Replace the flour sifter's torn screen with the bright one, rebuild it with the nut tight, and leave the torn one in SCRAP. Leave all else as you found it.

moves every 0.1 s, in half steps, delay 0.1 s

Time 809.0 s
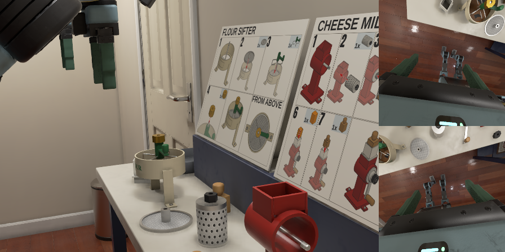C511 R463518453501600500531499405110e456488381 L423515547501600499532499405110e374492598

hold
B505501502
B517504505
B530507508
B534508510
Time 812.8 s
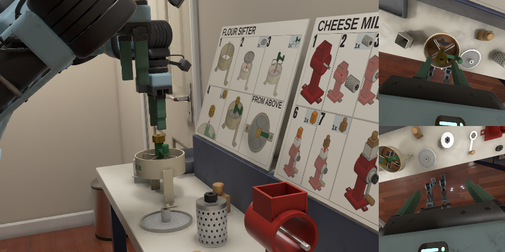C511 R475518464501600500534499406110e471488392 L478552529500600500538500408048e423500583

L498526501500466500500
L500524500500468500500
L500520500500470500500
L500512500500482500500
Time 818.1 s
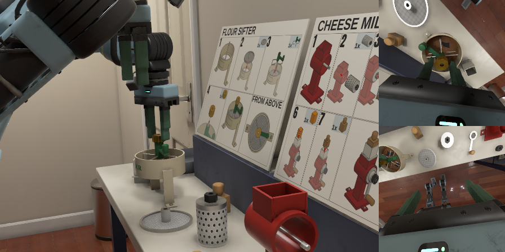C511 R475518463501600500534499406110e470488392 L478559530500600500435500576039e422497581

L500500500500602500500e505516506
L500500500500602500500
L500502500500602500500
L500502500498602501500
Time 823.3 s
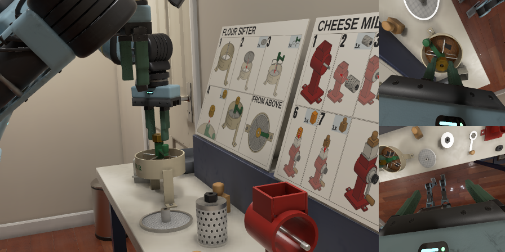C511 R475518464501600499534499406110e470488392 L478559530500600499408501539027e420492579

L500492500502394499500
L500492500502394499500e490466474
L500492500500404500500e490468474
L500492500500444500500
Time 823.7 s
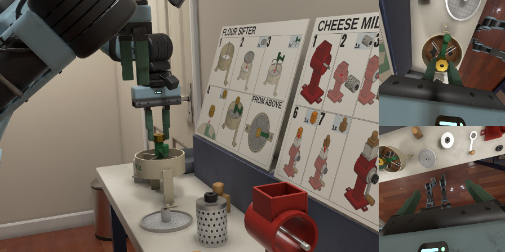C511 R476518464501600499534499406110e471488392 L478559530500600499408500460027e419485575

hold
L500492500500498500500
hold
L500492500500500500512
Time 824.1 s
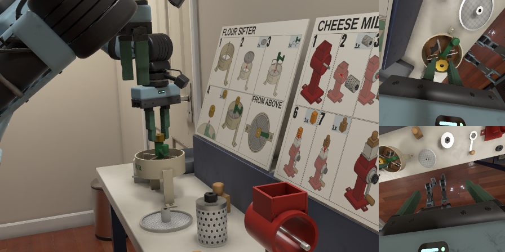C511 R476518464501600500534499406110e470488392 L478559530500600499421500438027e418483573

hold
hold
L498502501501500502500
L500504500501510502500
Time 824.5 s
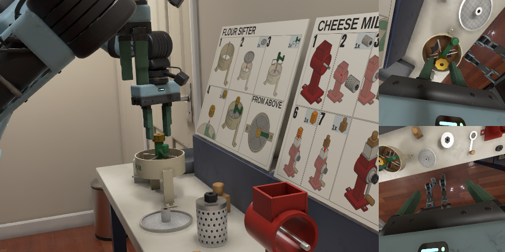C511 R475518463501600500534499406110e470488392 L478558530500600499421500438039e418483573

L500504500500548500500
L500502500500584500500
L498502501501600502500e514542531
L500502500501602502500
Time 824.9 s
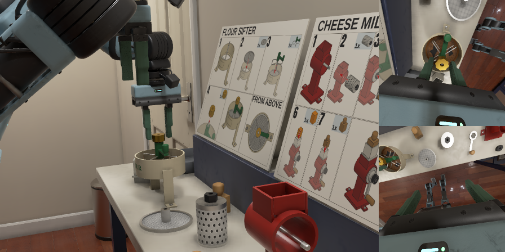C511 R475518464501600500534499406110e471488392 L478558530500600500402500478039e419486575

L500502500498602501500
L500500500498602501500
L500500500500602500500
L500500500500602500500
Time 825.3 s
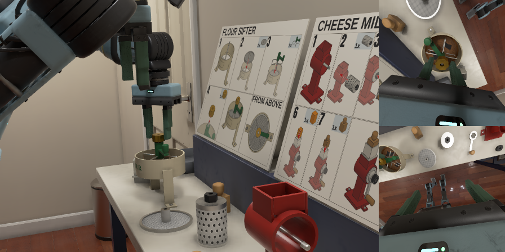C511 R475518463501600500534499406110e471488392 L479558530500600500415500553039e421494580

L500502500500604500500
L500502500500602500500
L500500500498602501500
L500500500498602501500e504516505
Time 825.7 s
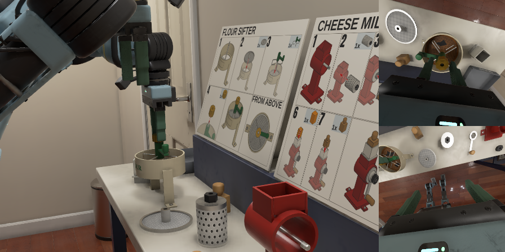C511 R475518464501600500534499406110e470488392 L478559530500600500478500598039e423500583

L500502500500602500500
L499500498500602500500
L500500500500602500500
L500500500500602500500
